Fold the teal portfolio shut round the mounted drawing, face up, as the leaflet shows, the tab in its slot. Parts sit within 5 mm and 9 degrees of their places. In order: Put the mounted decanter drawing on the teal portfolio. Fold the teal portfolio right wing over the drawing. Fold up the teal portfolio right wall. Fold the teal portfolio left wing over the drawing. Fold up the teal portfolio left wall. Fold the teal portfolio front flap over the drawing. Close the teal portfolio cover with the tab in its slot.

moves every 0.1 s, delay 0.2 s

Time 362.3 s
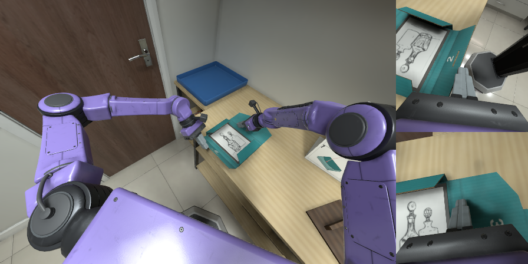C553 R560643375463579548578498563000e573543288 L513629332552574457436500423000e410568328

L509524509
L507525508
L506521507
L505515507
L504509506
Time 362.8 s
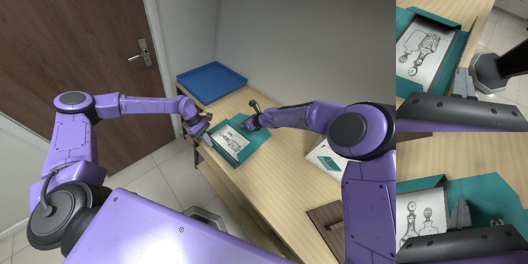C553 R559643374463579548578499563000e573543287 L517635335552574458436500423000e414571330

hold
L502502504
L502502503
hold
hold
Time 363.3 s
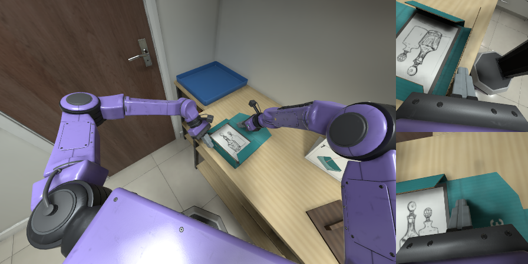C553 R559643374463579548578499563000e573543288 L518637336552574458437500423000e415571331

hold
L504502505
L508502508
L510502510
L511502510500499500500
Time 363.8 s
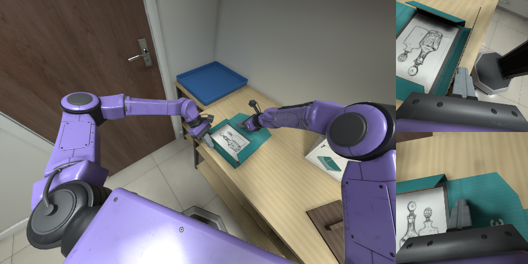C553 R559643374463579548578499563000e573543288 L519637337552574458437500423000e416571331

L510501510500497500500
L511500510500495500500
L512499511500494500500
L512499511500493500500
L512501511500494499500
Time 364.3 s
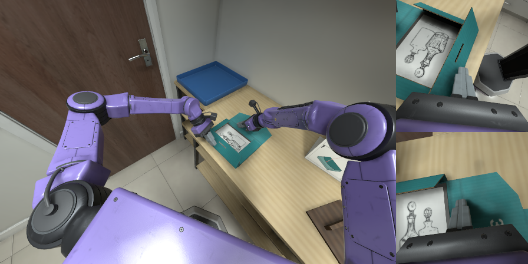C553 R560643375463579548578498563000e573543288 L523637340553575460440500420000e420571333

L511503511500494499500
L511505511
L510506510
L509508509
L508509508
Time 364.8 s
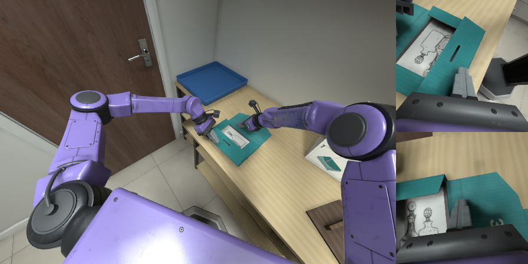C553 R559643375463579548578498563000e573543288 L526636343556574463445500417000e421572333

hold
hold
hold
hold
hold
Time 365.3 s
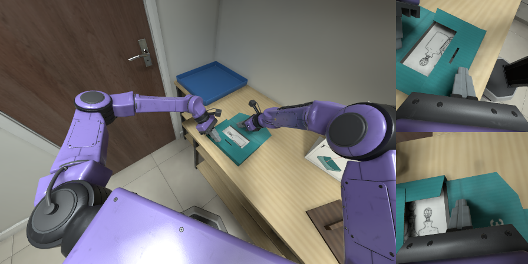C553 R559643375463579548578498563000e573543288 L528636344557574463445500416000e423572334

R498508501
R499504502
R505497505
R514491509
R529490517
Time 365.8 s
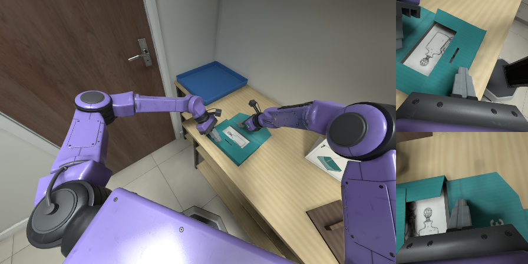C553 R559643374462580547578499563000e573542287 L528636344557574463445500416000e423572333

R543493522
R553499526
R559502528
R560503529
R558503529
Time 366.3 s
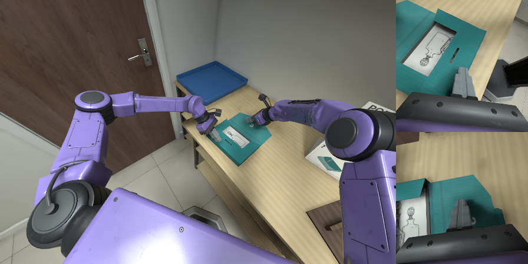C553 R576640382462580547578500563000e578551289 L528636344557574463445500416000e423572333

R548503524
R536503518
R521502510
hold
hold
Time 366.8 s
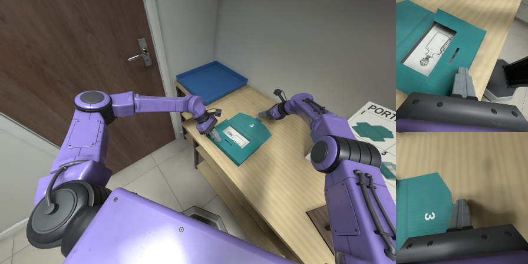C553 R595640391462580547578500563000e586575290 L528636344557574463445500416000e423572333

hold
hold
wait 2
R500502502
hold
R500503502
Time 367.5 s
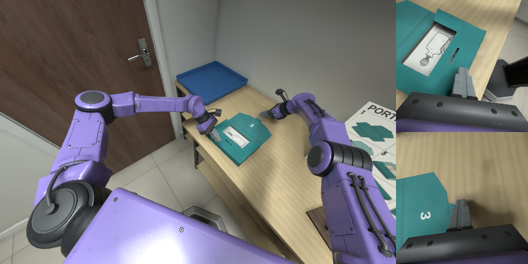C553 R595640391462580547578500563000e587576290 L528636344557574463445500416000e423572333

hold
hold
hold
R499506500
R498509499
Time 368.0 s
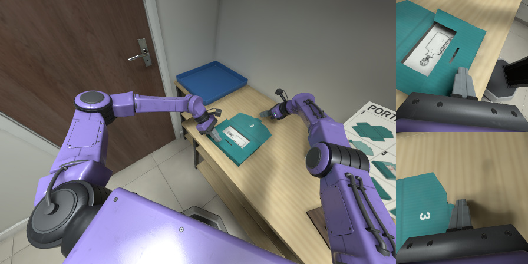C553 R595641391462580547578500563000e587578290 L528636344557574463445500416000e423572333

R497510499
R498508500
R498505500
R498503500
R496503498
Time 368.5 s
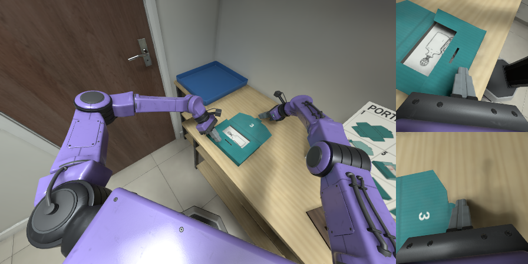C553 R594643391462580547578499563000e586576290 L528636344557574463445500416000e423572333

R495503498
R496503498
R497502499
R498500500
R498498500
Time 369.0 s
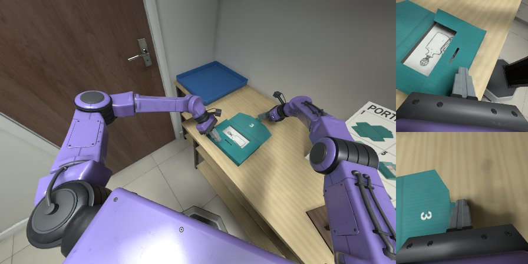C553 R593643390463580547578499563000e586572290 L528636344557574463445500416000e423572333

R498495500
R498494500
R500496502
R502499504
R503504504
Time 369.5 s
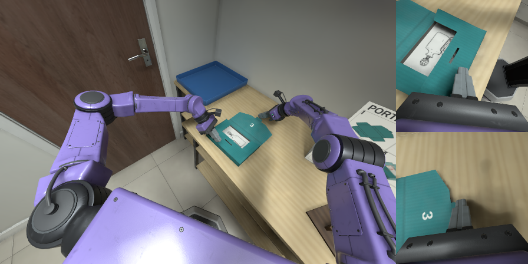C553 R593641390463580547578499563000e586569290 L528636344557574463445500416000e423572333

R504508504
R503509502
R501507501
R498504500
R496502498
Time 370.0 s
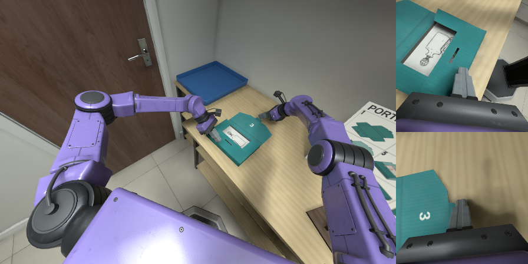C553 R594643390462580547578500563000e586575290 L528636344557574463445500416000e423572333

R495501497
R495500498
R497498499
R496498499
R496498498
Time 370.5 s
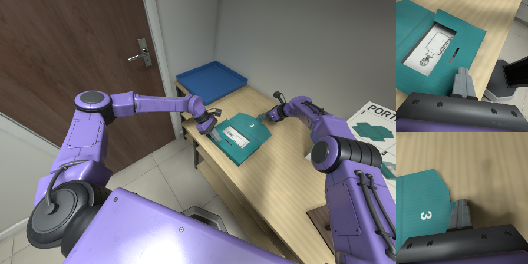C553 R593643389463580548578499563000e586570290 L528636344557574463445500416000e423572333

R495498498
R494498498
R494499497
R492500496
R491500496
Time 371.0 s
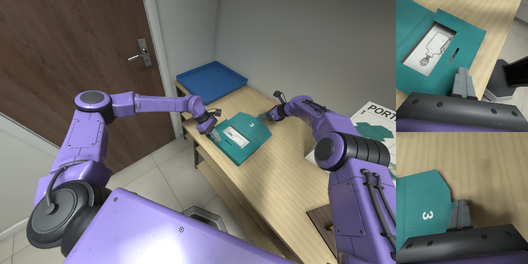C553 R593641389463580548578498562000e585566290 L528636344557574463445500416000e422572333

R489501495
R487502494
R486505493
R491507494
R494508496e494495502
